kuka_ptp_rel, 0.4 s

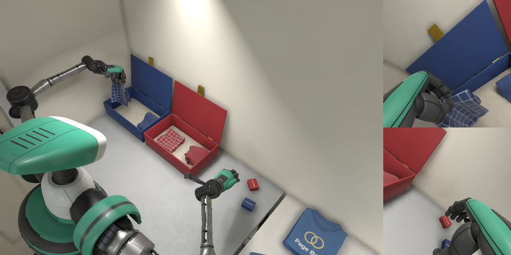R joints 39 80 -39 126 39 -49 53, 521 -281 142, 27 3 -96, 96 8 27, 70, tips 15 4 124, 21 89 126, 4 89 125, -12 90 121, -27 92 108. L joints 128 77 -117 84 91 -50 6, 591 481 230, 11 1 -99, -99 2 -11, 0, tips 16 -44 121, 21 -57 125, 4 -56 125, -13 -52 122, -27 -54 109. Torso joints 226. Base. Camera -59 -652 1205, 50 47 -73, 68 -73 -1

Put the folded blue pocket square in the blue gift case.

R: PTP_REL {A1 0.01, A2 -0.04, A3 -0.01, A4 -0.08, A5 0.03, A6 0.02, A7 -0.06}
R: GRIP(69.6)
L: PTP_REL {A1 -3.16, A2 -2.26, A3 -0.33, A4 -3.67, A5 2.76, A6 -0.76, A7 -2.33}
